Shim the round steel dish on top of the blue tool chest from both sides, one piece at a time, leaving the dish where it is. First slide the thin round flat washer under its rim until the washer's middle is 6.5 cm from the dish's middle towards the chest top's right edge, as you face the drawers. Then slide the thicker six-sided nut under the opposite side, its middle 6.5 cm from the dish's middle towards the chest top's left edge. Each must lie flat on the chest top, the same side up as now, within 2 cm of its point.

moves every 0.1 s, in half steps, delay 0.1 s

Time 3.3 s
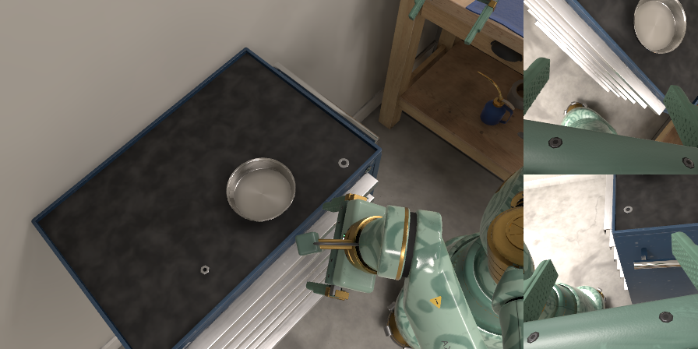C563 R565686419447551433421499561110e650704450 L501673304458586528524481595110e553646225

hold
R488504486503504497500
R466510466505510494460
R445514447507516490460
R433518434509520487460
R430520428511522488466e425498478
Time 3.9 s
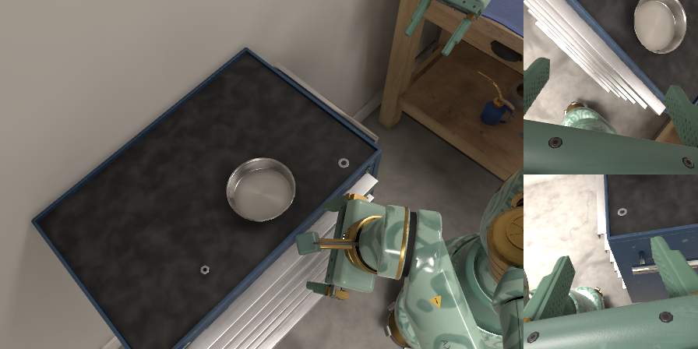C563 R557689410445557440427501568065e644704449 L501673304458586528524481595110e553646225

R427522428511522488500e418494471
R426522427511522485500e415486468
R427520425511524485500
R429520427511524485500
R429520427511522488500e418460460 L501498499
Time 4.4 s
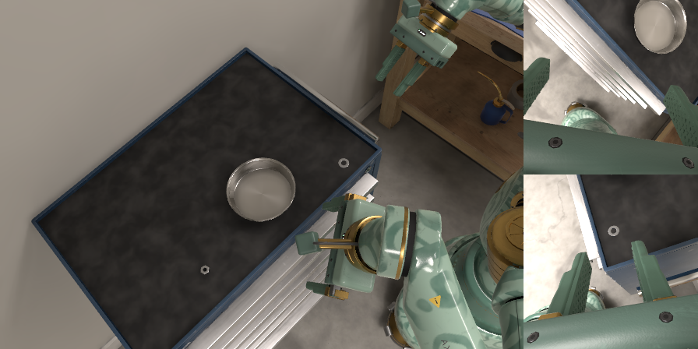C563 R537695390442570458442502582040e622701441 L501673304458586528524481595110e553646225

R435520435511520488500e428448466
R445516444509518490500e441442473
R463510463505514494500e461456481
R487504485
hold
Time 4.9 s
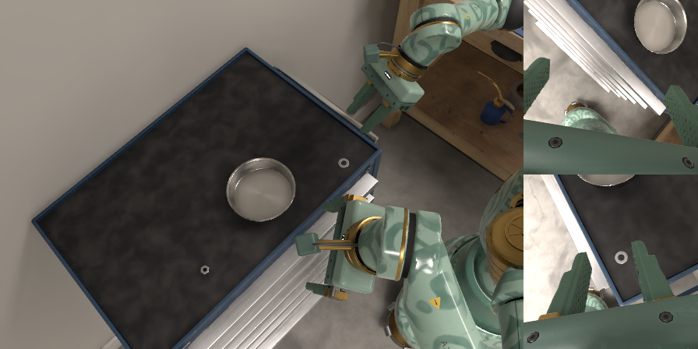C563 R522699376444578472456500590040e604688432 L501673304458586528524481595110e553646225

hold
hold
L499500499
L493496502501498501500
L480492507504496504500e497490503
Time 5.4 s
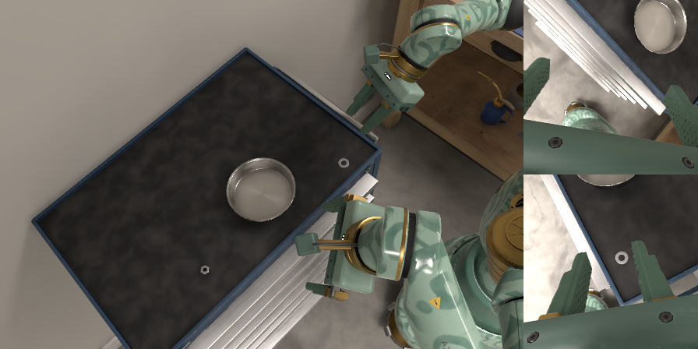C563 R523699376443578472456500590040e604688432 L501673304458586528524481595110e553646225

L465488509510492507500e499486504
R500500500 L450482511513490509500e496482507
L435478511515488513500e492480509
L421472512516486518500e489474512
R500498500 L408468511518486522500e488470516
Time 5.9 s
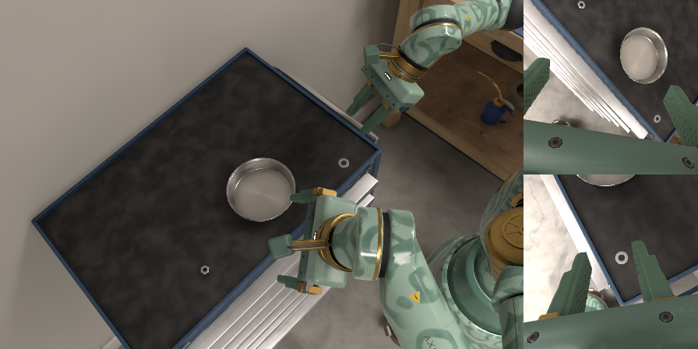C563 R523699376443578472456500590040e604688432 L488669307448579532517473595110e552642227

L399462510518488528500e485468519
L387458508516490533500e483466522
L383454507513494536500e479464526
L384454505509500541500e477464528
L388454506506504544500e474466531
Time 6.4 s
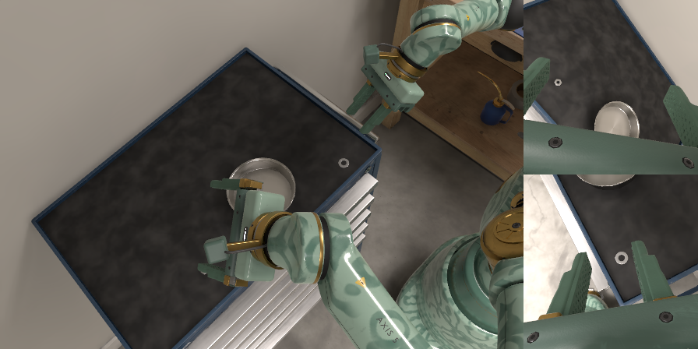C563 R523699376443578472456500590040e604688432 L458659309426557536518465592110e546633233

L397458509502512545500e472468534
L409466514495520544500e469470537
L424480520486528542500e465474538
L442498528480536536500e461482540
L459518530474542528500
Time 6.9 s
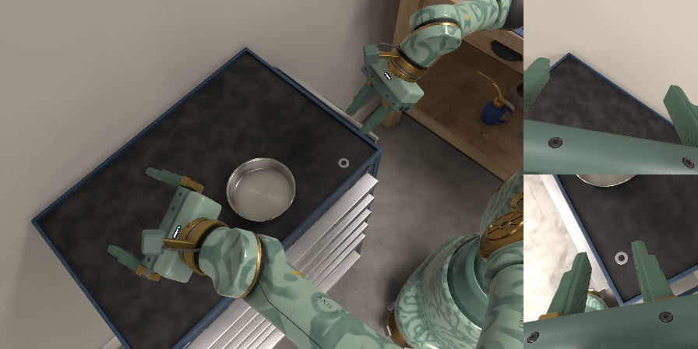C563 R523699376443578472456500590040e604688432 L433651312418529549546482587110e538623243

L476538529471544520500
L490558526468546511500e459498539
L504576517465548503500e459502539
L517588505463546493500e464502540
L525594493463542488500
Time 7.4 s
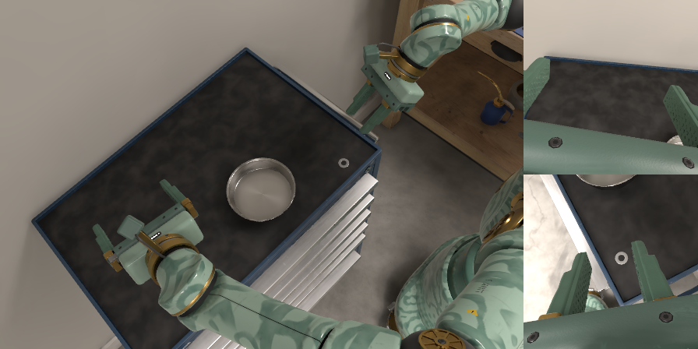C563 R523699376443578472456500590040e604688432 L429666319441540570579511560110e527621255

L530592482464538483500
L534586472464534480500
L535578464466528477500e473508530
L534566463469524477500e477510522
L529554462475518480500
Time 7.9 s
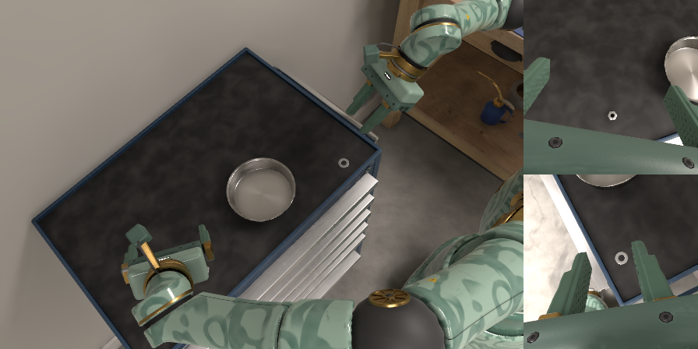C563 R523699376443578472456500590040e604688432 L438690312474571566596509528110e519622264

L524540468479512484500
L519528474482508487500
L512516484490506491500
L507508493
L503502497499500499500
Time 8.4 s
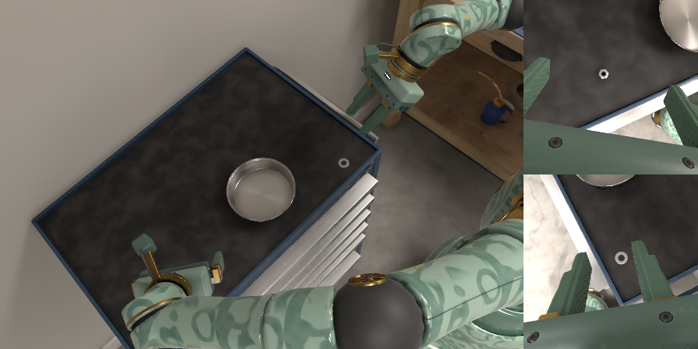C563 R523699376443578472456500590040e604688432 L443699305490582556598500518110e515624268

hold
hold
hold
hold
R501500499 L501500499
R500510500e499494510 L500508500e503524476
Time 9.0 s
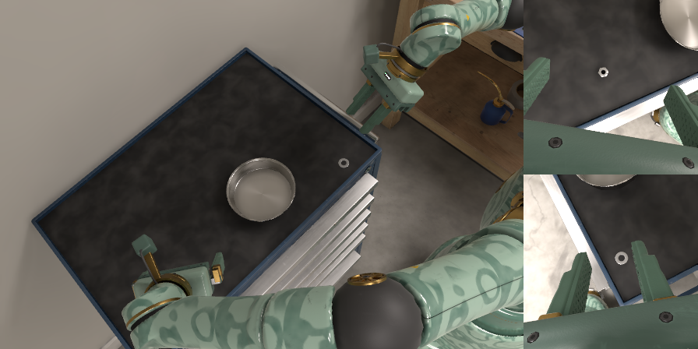C563 R523699376443578472456500590040e604688432 L443699305490582556598500518110e514624269

R500526500e500494521 L501524501e502550459
R499540501499500499500e498506523 L500540500e502566459
R499550501e497516521 L499550501e500574465
R501554501e497524521 L499554501e497576470
R503546500e495526517 L501546499e500566479
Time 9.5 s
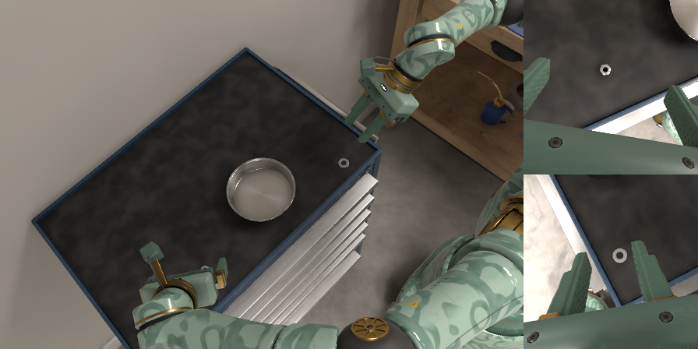C563 R522710376444578472456501590040e604689437 L443709305490582556598500518110e515637260

R501540499e492524515 L501538499e501556484
R503538500e492522515 L503536500e501554487
R503536500e492522515 L503538500e502556486
R503530500e491516513 L503530497e504554487
R501514499e491502510 L503512497e505542488
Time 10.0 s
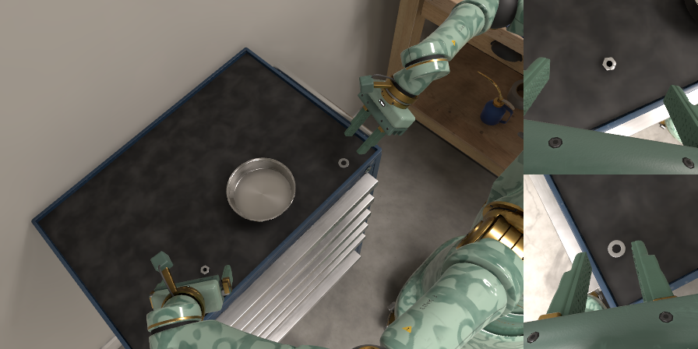C563 R522721376444578472456501590040e602696441 L443721305490582556598500518110e515654255

Le502522491
R501496499501500501500
hold
R501502499
L500502500499502501460
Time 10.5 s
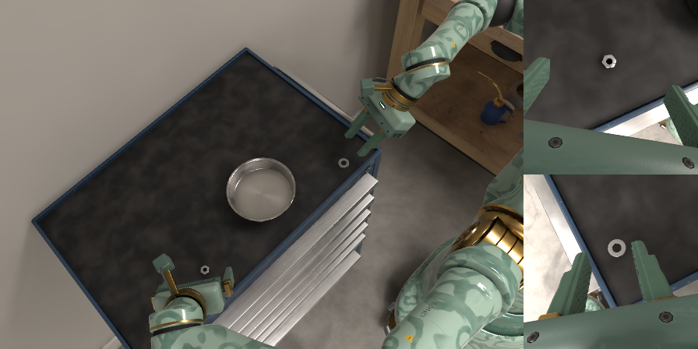C563 R523721376443578472456500590040e601696443 L443721305490582556598500518110e516659253

R491516498 L500500500499502501460
R478540491 L501498501500500500460
R470554489 L500500500500500500460
R471556490 L500500500500500500500
R483546492500500500500
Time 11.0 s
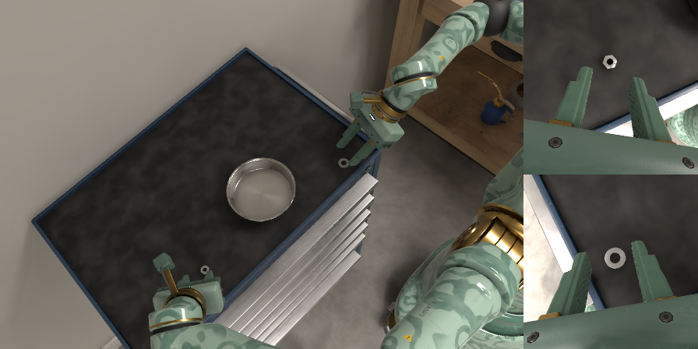C563 R517731374444578472456500590040e599700440 L443721305490583556598500517034e516659253

R496534496
R500518500
R501508501 L501500499
hold
hold
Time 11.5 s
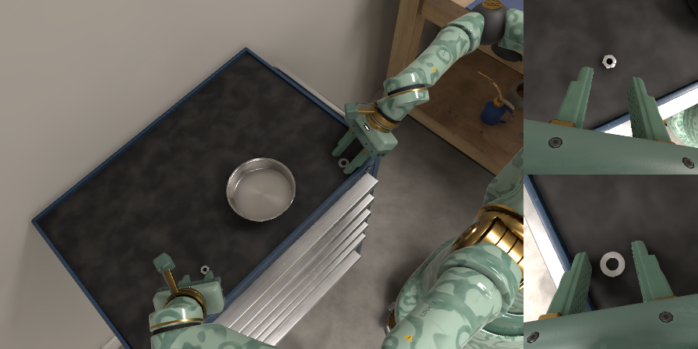C563 R516736373443577472456500590040e598705438 L443721305490582556598500517034e516659253

R500504500501500499480
hold
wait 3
R500502500
R500498500
R489498501500498500500
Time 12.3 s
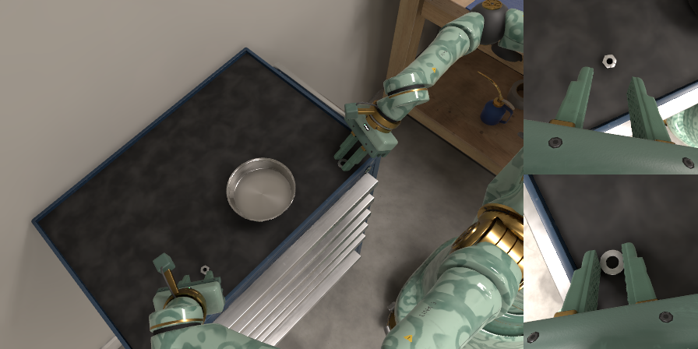C563 R516736373444578472456500590022e598704438 L443721305490582556598500517034e516660253

R470498497500496500500
R447498495500492500500
R426498492500488500500
R419498491500488500500
R419496491501488501500
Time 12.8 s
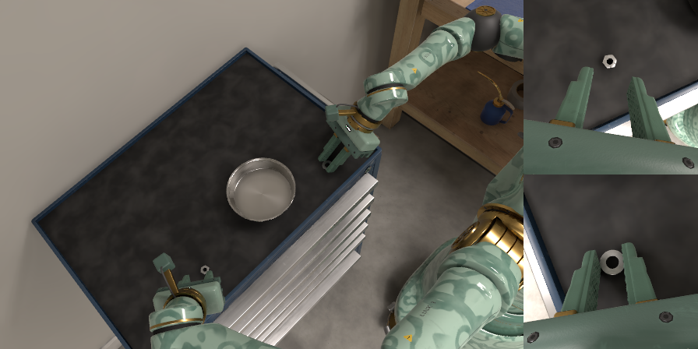C563 R505736372446578469450500587022e593703431 L443721305490583556598500518034e516659253

R432496495500490503500
R450498495500494503500
R472500498
R490502499
R499504499500500500500
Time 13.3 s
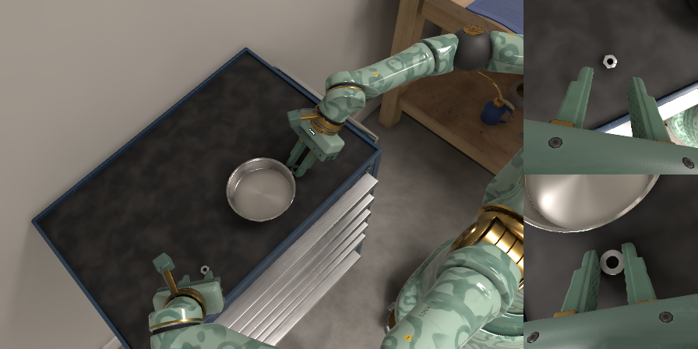C563 R489736371448578465444500583022e584700417 L443721305490583556598500518034e516659253

R500504500500500500507
hold
hold
hold
R510502507496492504500
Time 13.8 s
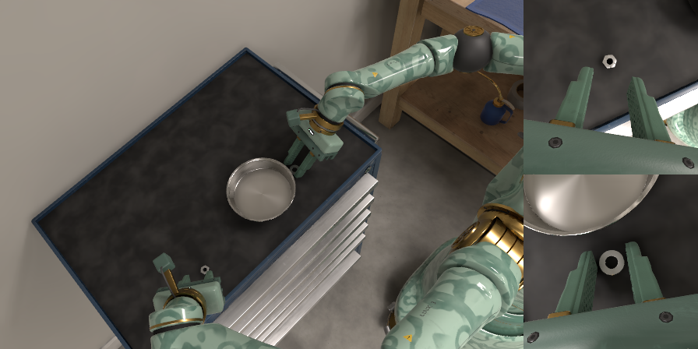C563 R489736371448578465444500583029e584701417 L443721305490582556598500517034e516660253

R518500513492484509500
R518500516492480509500
R513500512493482510500
R507500507496490504500
R506502503500496500500
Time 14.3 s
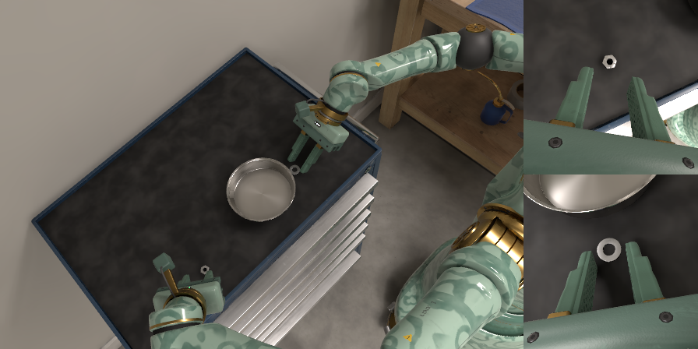C563 R491736373447571453434500575029e588706423 L443721305490582556598500517034e516660253

hold
R503502503500500500479
hold
hold
R500502503501500499500
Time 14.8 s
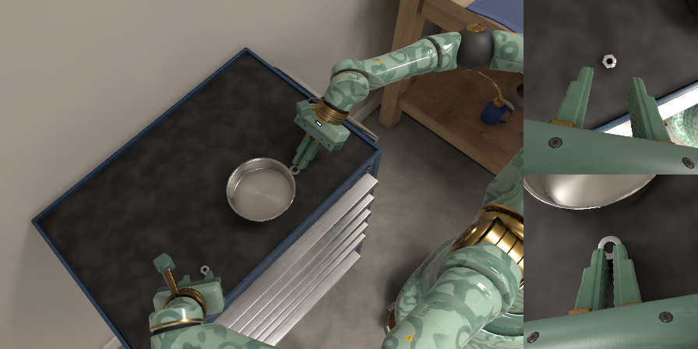C563 R492736373447570452433500574007e588706424 L443721305490582556598500517034e516660253

R499502501
R496502499
R490502493
R487502491
R485502487
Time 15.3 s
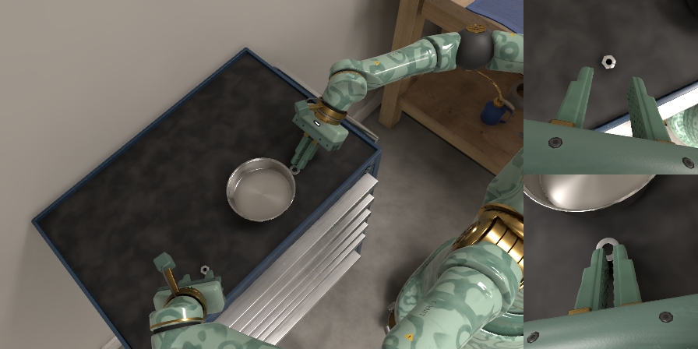C563 R491736373448571452433500574007e588706422 L443721305490583556598500517034e516660253

R487502488 L500500500
R487502488
R485502489
R485502489
R485502489 L500500497
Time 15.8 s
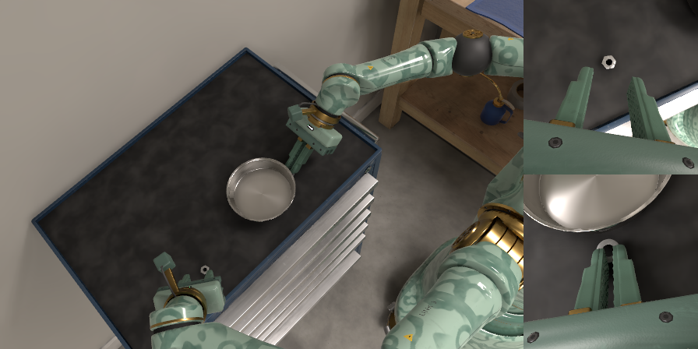C563 R487736371448571452432500574007e585704418 L443721305490582556598500517034e516659253

R485502489
hold
hold
hold
R506492505 L497524519500510500500
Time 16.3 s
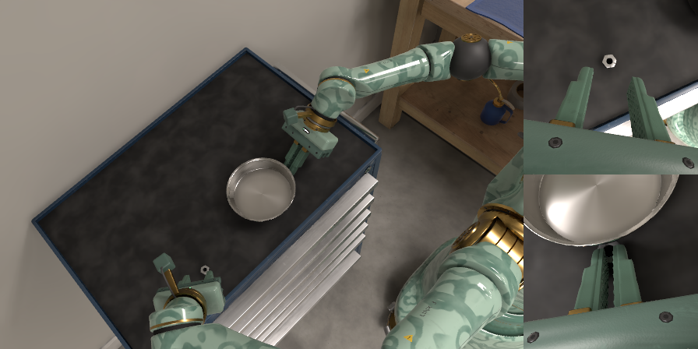C563 R486736369448571452432500574007e584703414 L443721305490582556598500518034e516659253

R518476516 L493548537500520500500
R531454531 L493556543500522500500
R543434539500500500540 L496552537501520501500
R543422536500500500540 L501540523
R535416530500498500540e517464537 L502528510
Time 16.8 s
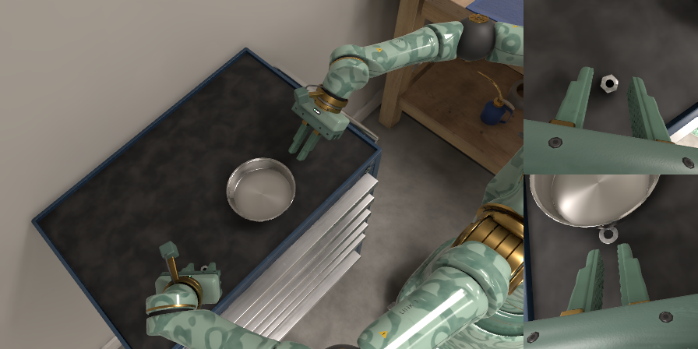C563 R492725376447571453433500574030e588700424 L442734313500582557600500501034e508670257

R528414523499498499540 L500512503500500500500
R522422517499500499540
R513452509500500500525 L500500500
hold
hold
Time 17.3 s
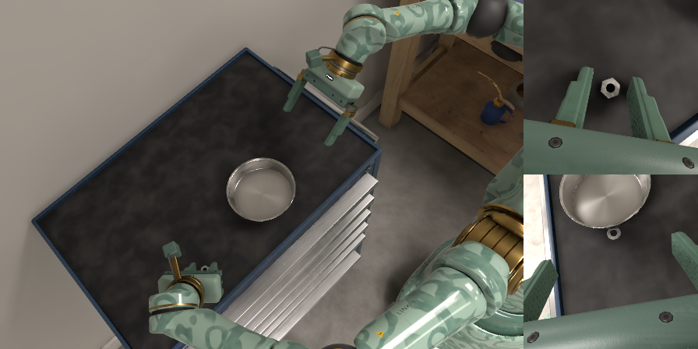C563 R498708381448571452433500574110e591691431 L441736314500582557600500501034e507672258

R500500500
hold
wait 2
L501498501500500500466
hold
L501498499
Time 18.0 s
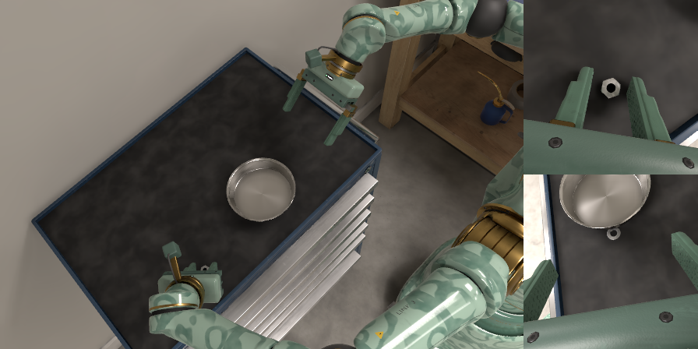C563 R498708381448571452432500574110e591691431 L441736314500582557600500501026e507672258

hold
L504500504500504500500
L509500514500508500500
L515500525500514500500
L521500533500520500500
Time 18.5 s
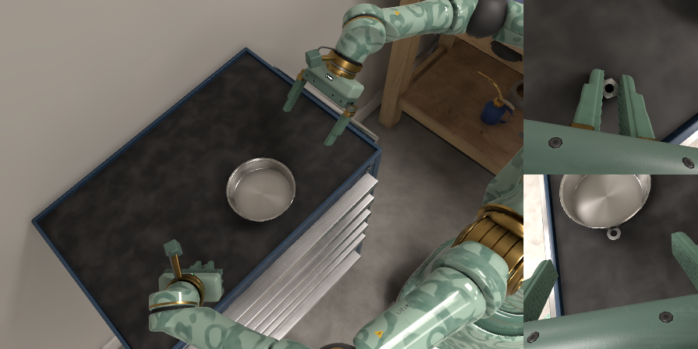C563 R498708381448571452432500574110e591691431 L442736315501582557600500499015e507672258

L526500540500524500500
L530498547500528500500
L533498549501530501500
L532500551503532500500
L529500545501530499500
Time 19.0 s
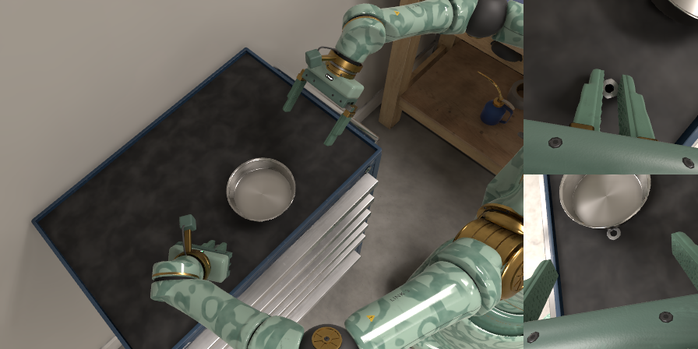C563 R498708381448571452432500574110e591691431 L449737327514583554597500475015e503670265

L526500540500524500500
L521498530500518500500
L515498522500514500500
L509498514500508500500
hold
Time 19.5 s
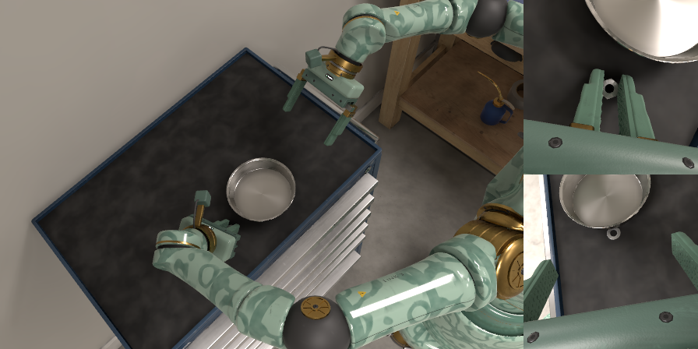C563 R498708381448571452432500574110e591691431 L455737337526583550589500455015e499668273

L503498500500500500510
L501500499500500500509
hold
hold
hold
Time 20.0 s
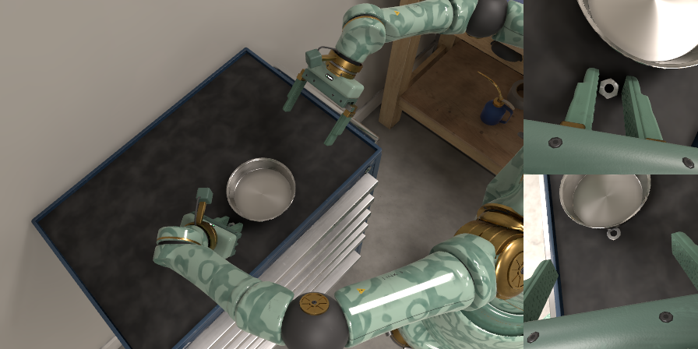C563 R498708381448571452432500574110e591691431 L455737338527583550588500453024e499668274

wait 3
L501496499
hold
L501498499
hold
hold
L492498490510508495500
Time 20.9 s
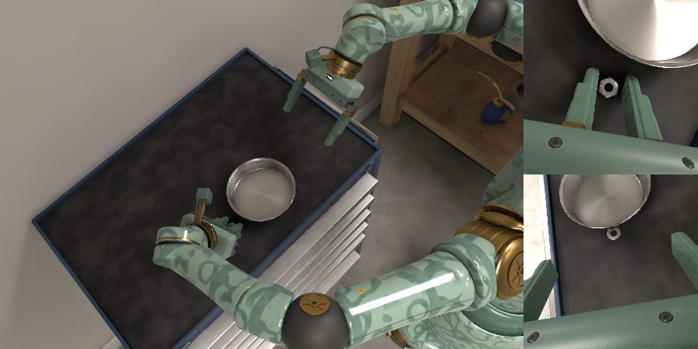C563 R498708381448571452432500574110e591691431 L455736337527583550589500453024e499668274

L486498482518516489500
L488500484522518488500
L492498490521516489500
L498498496514510494500
L501498499
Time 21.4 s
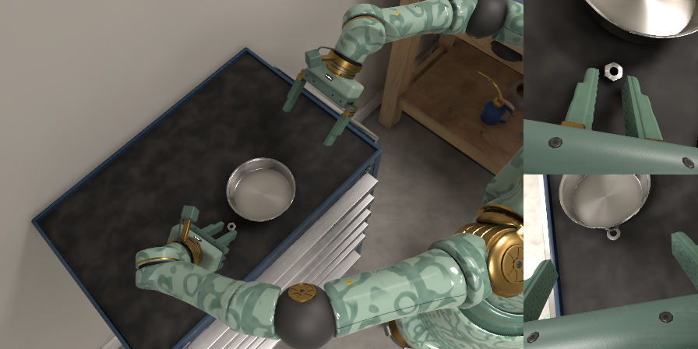C563 R498708381448571452432500574110e591691431 L453736334540571557582500442024e496674279

hold
L501498499500500500483
hold
hold
hold
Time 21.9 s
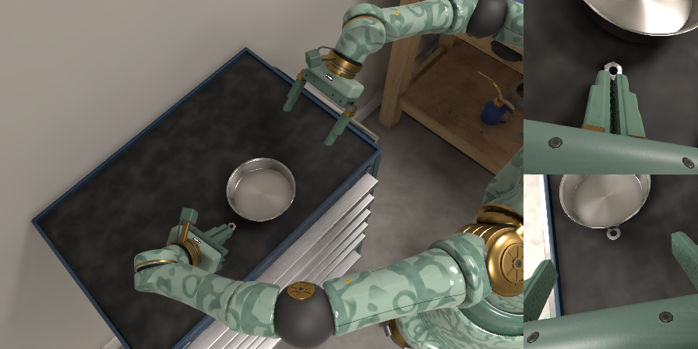C563 R498708381448571452432500574110e591691431 L453736334541570558581501442004e495674279

L503498503
L508498510
L513498515
L516500520
L519500523
L518498522
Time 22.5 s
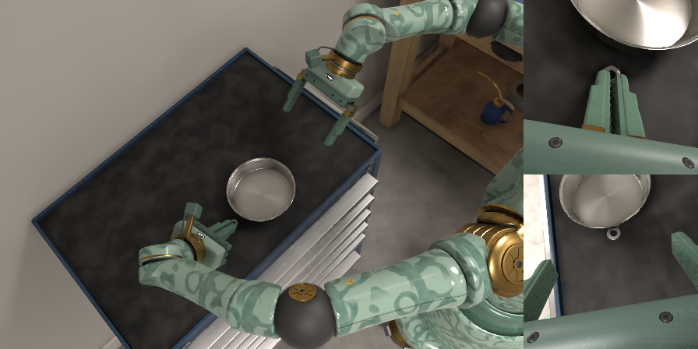C563 R498708381448571452432500574110e591691431 L455736337541570558581501442004e496674279

L516498518
hold
L503500503
hold
hold
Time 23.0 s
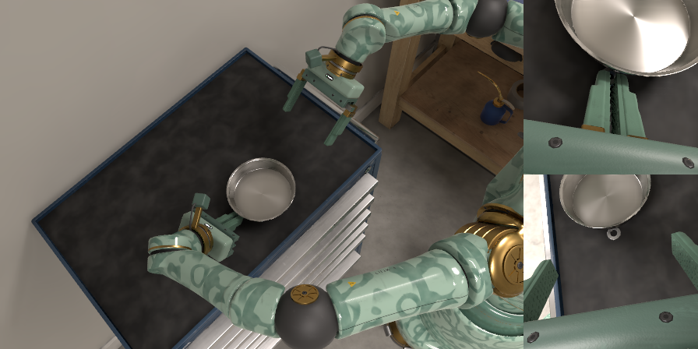C563 R498708381448571452432500574110e591691431 L458736341541570558581501442005e496673278

L494488489
L485474478
L476452464
L470434456499500499540
L471422457500502500540
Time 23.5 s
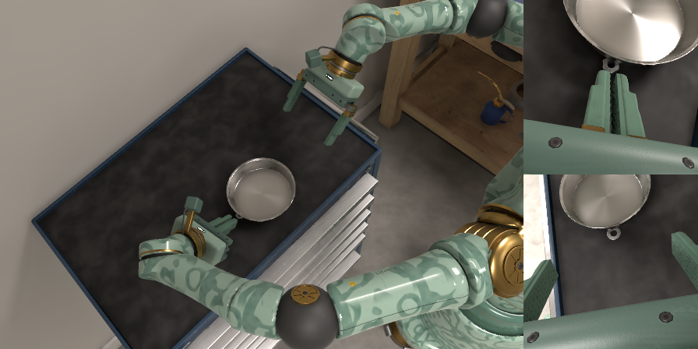C563 R498708381448571452432500574110e591691431 L456732338541570558581501442004e497672278

L476418464500502500540
L482416472500500500540
L486422479500500500540
L494452489500500500531
L499484499
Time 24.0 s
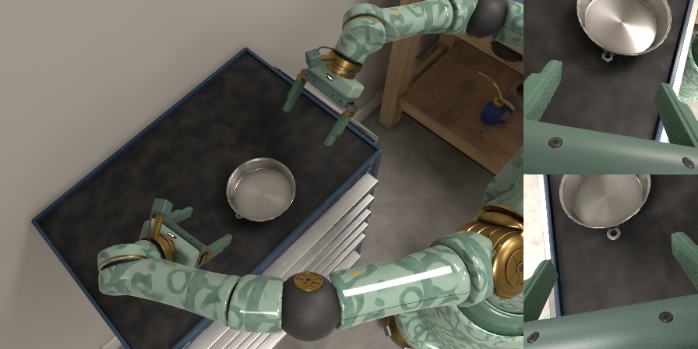C563 R498708381448571452432500574110e591691431 L448709327541570558581501442089e497666282

hold
hold
hold
hold
L501498499
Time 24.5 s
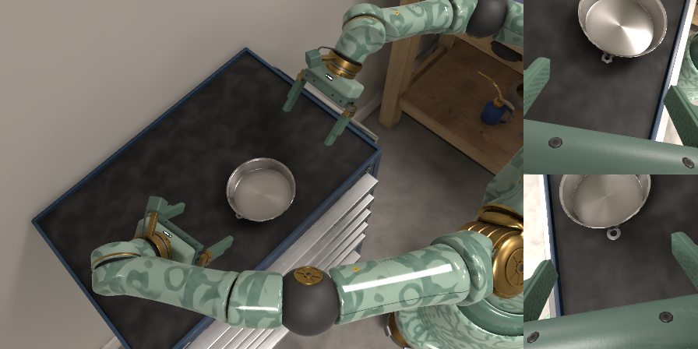C563 R498708381448571452432500574110e591691431 L448707327541570558581501442110e497665283

hold
hold
hold
hold
hold
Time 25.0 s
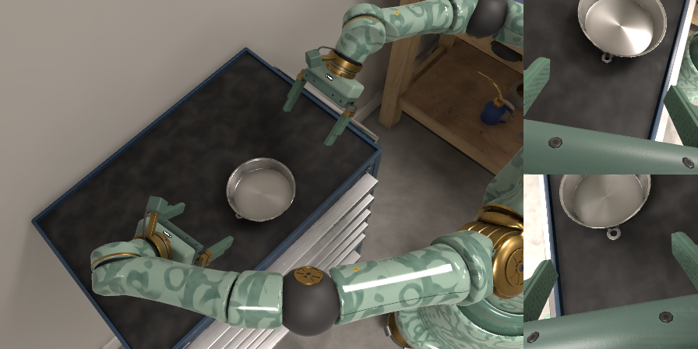C563 R498708381448571452432500574110e591691431 L448707327541570558581501442110e497665283

done
